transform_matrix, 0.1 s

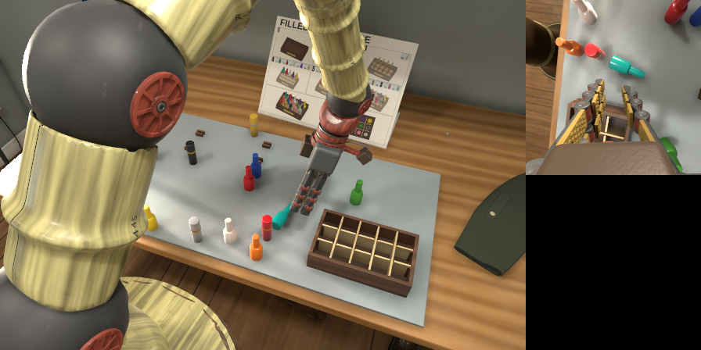R 550 -47 112, -20 19 -96, 94 31 -13, 27. Base. Camera -22 -247 820, 61 32 -72, 45 -89 -1
matrix: -0.275 0.941 -0.197 0.550 0.931 0.311 0.190 -0.047 0.240 -0.131 -0.962 0.112; gripper: 0.027
base: 0.000 0.000 0.000

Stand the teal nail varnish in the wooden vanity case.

matrix: -0.425 0.877 -0.225 0.556 0.865 0.466 0.185 -0.040 0.267 -0.116 -0.957 0.107
